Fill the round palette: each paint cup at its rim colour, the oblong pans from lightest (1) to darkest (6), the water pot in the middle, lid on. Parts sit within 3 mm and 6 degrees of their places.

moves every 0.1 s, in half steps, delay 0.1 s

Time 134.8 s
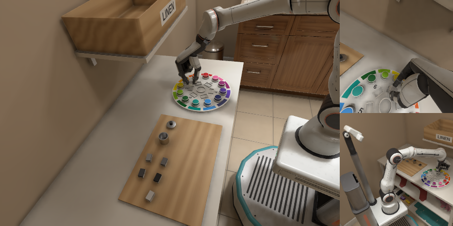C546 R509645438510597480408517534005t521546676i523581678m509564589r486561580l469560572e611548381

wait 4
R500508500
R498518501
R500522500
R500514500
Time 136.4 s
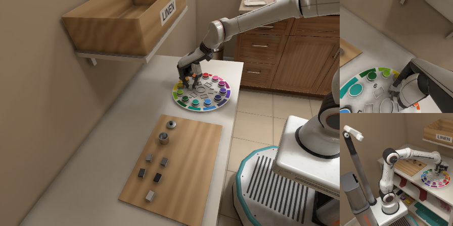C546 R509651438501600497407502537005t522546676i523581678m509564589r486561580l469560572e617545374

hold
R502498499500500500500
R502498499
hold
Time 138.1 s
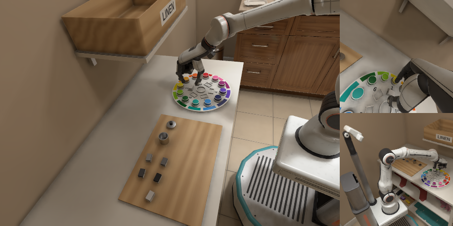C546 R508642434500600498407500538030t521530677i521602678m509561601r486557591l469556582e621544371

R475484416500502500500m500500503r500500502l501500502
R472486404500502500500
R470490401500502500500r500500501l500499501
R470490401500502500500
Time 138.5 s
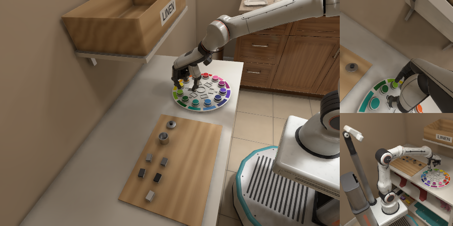C546 R502639415500600499408500540030t521530677i521603678m509561605r486557593l470556584e624543366

R470494401498502501500
R469494399498502501500m500501501
R470496401498502501500
R469496399498502501500
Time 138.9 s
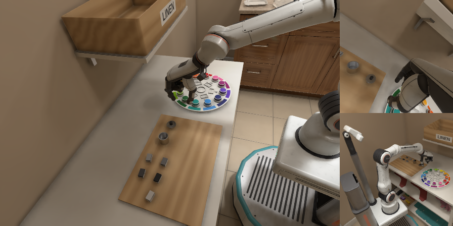C546 R495637394500600499409500541030t521530677i521603678m509562605r486557594l469555584e624543364

R472496400498502501500
R471496403498502501500
R470498401
R469500399497502499500
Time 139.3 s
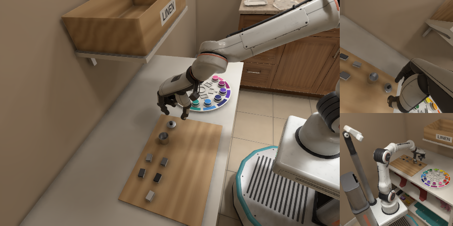C546 R488637372500600499410500543030t521530677i521603678m509562605r486557594l469555584e619544361

R471500403
R470500401498502501500
R470502401
R471502403498502501500
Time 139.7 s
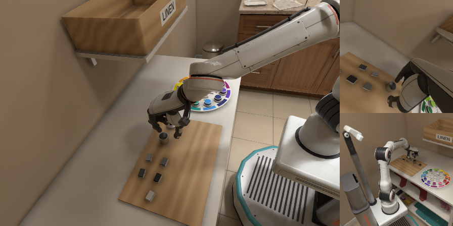C546 R481637350500600499411500545030t521530677i521603678m509562605r486557594l469555584e610546357

R471502403498502501500
R472504400500502500500
R473504402500502500500
R473504406498502501500
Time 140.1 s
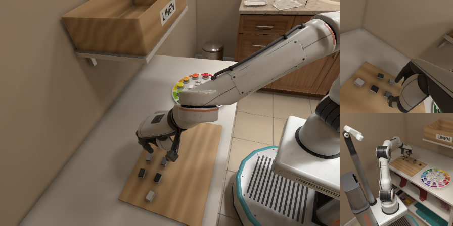C546 R474639328500600500411500546030t521530677i521603678m509562605r486557594l469555584e600551349

R474504414
R478508426498502501500
R482512442
R486518455
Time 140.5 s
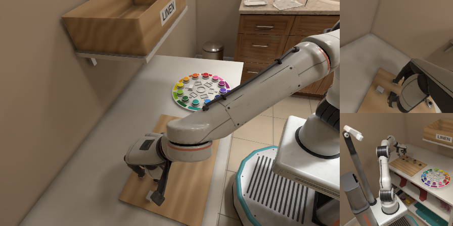C546 R468640310500600500412500548030t521530677i521603678m509562605r486557594l469555584e591557341

R493524472
R496528484
R499518494
hold
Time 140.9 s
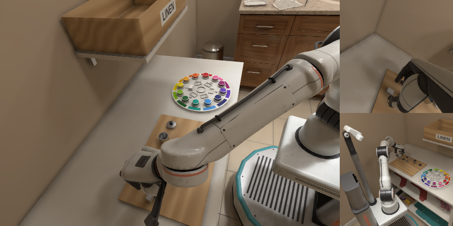C546 R466646304500600500412500548030t521530677i521603678m509562605r486557594l469555584e588559339

hold
hold
hold
R502498504
hold
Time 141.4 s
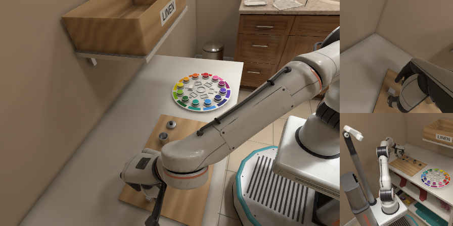C546 R466646304500600499412500548030t521530677i521603678m509562605r486557594l469555584e589559339

hold
R503498501
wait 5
R503514501t500506500i500494500
R503528501t500511500i500489500
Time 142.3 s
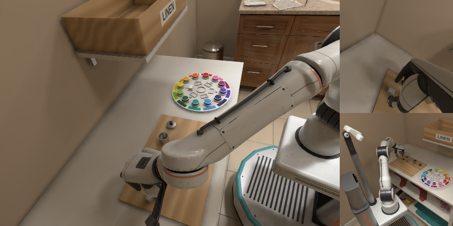C546 R466646304500600499412500548030t521531677i521603678m509562605r486557594l469555584e589559339

R503528501t500512500i500488500
R503514501t500511500i501487500
R503506501t500510500i501489500
Rt500503500i501494500
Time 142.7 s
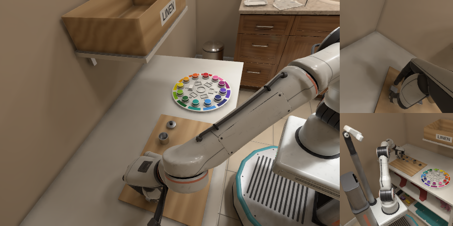C546 R467652305500600499412500548008t522545677i522587679m509562606r486557594l469555584e588560338

Ri500498500
Rt500502499i500495499m500500499r500500499
R501498502t501507498i501492498m500500496r500500496l501501497
R501492502t501510497i502490497m500499495l501501496
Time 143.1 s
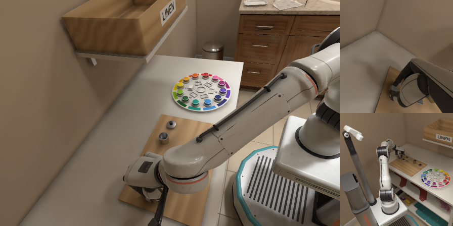C546 R467652304500600499412500548005t522546677i522584679m509562605r486557593l469555584e588560338

R503484501m500500495r500500496
R503470501t500511497i501490496m500500495r500500496l501501496
R504460503i501490497m500500496r500500496
R506458512500504500500t501511497m500500496r500501496l501501497
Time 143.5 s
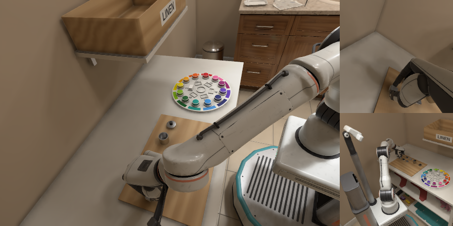C546 R467648305500600499412500548003t521547676i523583678m509562598r486557588l470557579e589559339

R512464528498506501500m500500496r500501496l500501497
R518472549498510501500m500500496r499501496l500501497
R525474566497514499500m500500496r499501496l500501497
R533480582496516500500m500500496l500501497
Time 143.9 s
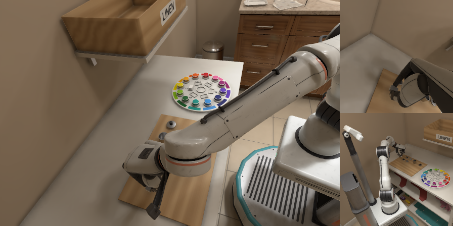C546 R469641312499600498415500553003t521548676i523583678m509562593r486558583l470558575e594555344

R536484594496516500500m500501497r500502498
R539488599497518499500
R537492600497518499500
R537494600497518499500m500501499r499502499
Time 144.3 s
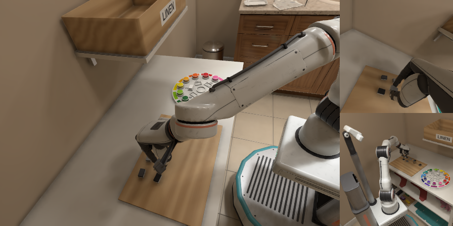C546 R477638332498600494423502563004t521548676i523583678m509563590r486560580l469559572e604549352

R538494602497518499500
R540494601497518499500
R539494599497518499500
R537496600497518499500
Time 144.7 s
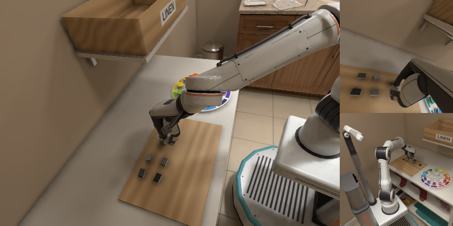C546 R485637354497600491432505573004t521548676i523583678m509564589r485561580l469559572e613546358

R538496602497518499500
R539498599497516499500
R540498601497518499500
R538498597497518499500
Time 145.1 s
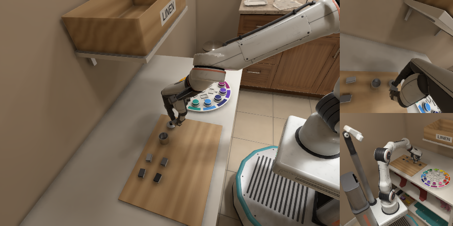C546 R493637375496599488442508581004t521548676i523583678m509564589r485561580l469559572e620544362

R538498597497518499500
R537500600497516499500
R537502600497518499500
R539502599500518500500
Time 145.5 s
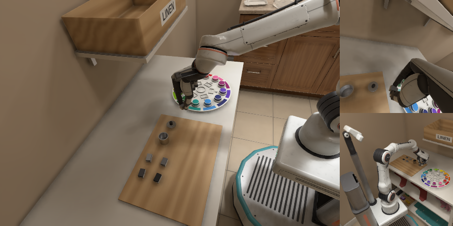C546 R501637396494599485453511587004t521548676i523583678m509564589r485561580l469559572e623543364

R539502599500518500500t502510498
R539504599497518499500
R540504601497518499500
R538504597497518499500
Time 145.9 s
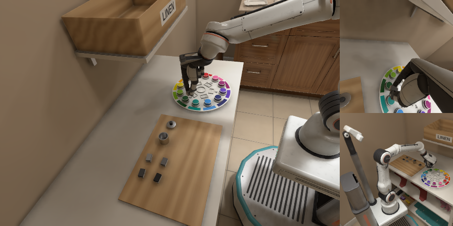C546 R509638418492598482465514593004t522548677i523583678m509564589r485561580l469559572e624543366

R537504595498518501500
R534506588500516500500
R530506577499516498500
R525512562499514498500
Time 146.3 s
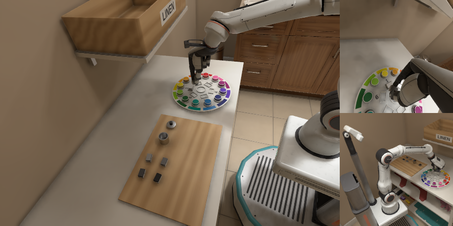C546 R516639438490598481477516596004t522548677i523583679m509564589r485561580l469559572e621544370

R518516545500510500500
R512522528500508500500
R506524517
R504514507
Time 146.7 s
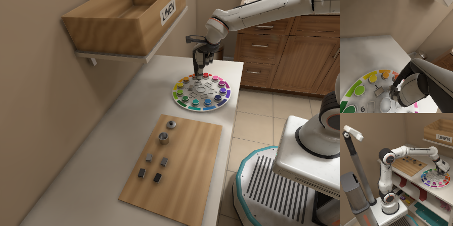C546 R519644446488597480484518597004t522548677i523583679m509564589r485561580l469559572e619545372

R503504501
hold
hold
hold
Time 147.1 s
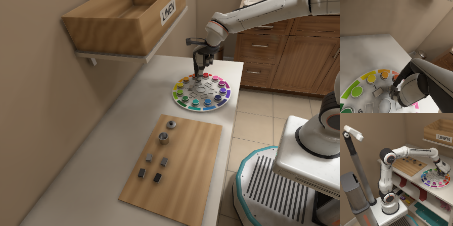C546 R520645447489597481484518597004t522548677i523583679m509564589r485561580l469559572e618545372

hold
hold
R502498499
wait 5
R502510499
R502520499
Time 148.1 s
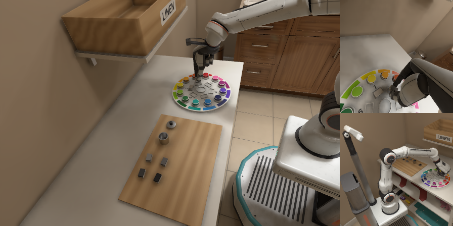C546 R520646447489597481484517597004t522548677i523583679m509564589r485561580l469559572e618545373

R502520499
R502514499
R504508503501502502500
R505504506503502501500
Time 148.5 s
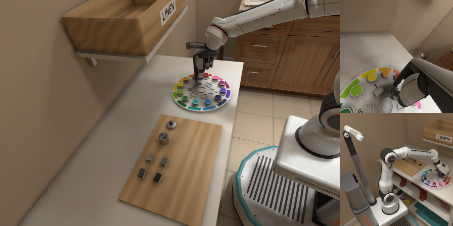C546 R520650447488597481484517597004t522548677i523583679m509564589r485561580l469559572e617545373

R504502500509500495500
R499502494517500489500
R496504488524500486500
R494506488524500486500
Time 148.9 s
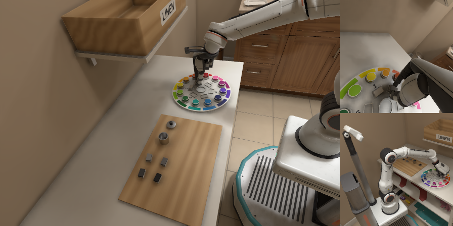C546 R520650447494599492485507599005t522547677i523582678m509564589r485561580l469559572e616545372

R495504491518500491500
hold
hold
hold
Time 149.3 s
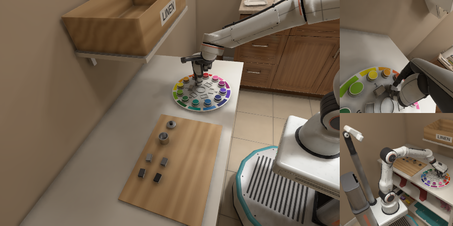C546 R519651446499600500485500599005t522547677i523583678m509564589r485561580l469559572e615545371

Rt501508498i500493498
R503498501500502500500t500503499i500498499
Rt500499500i500501500
R502496499t500499500
R502490499t500498500i500502500
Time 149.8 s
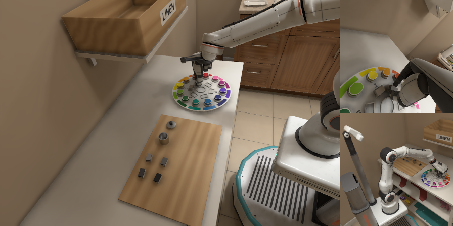C546 R519651446499600500486500599007t522546677i523584679m509564589r485561580l469559572e615546371

R502482499t500498500i500502500
R502470499t500495500i499507500m500499502r500499502l500499502
R501464497t500491500i499511500m500501505r500500505
R496466488498496501500t500487500i499515500m500500507r500499506l501497507
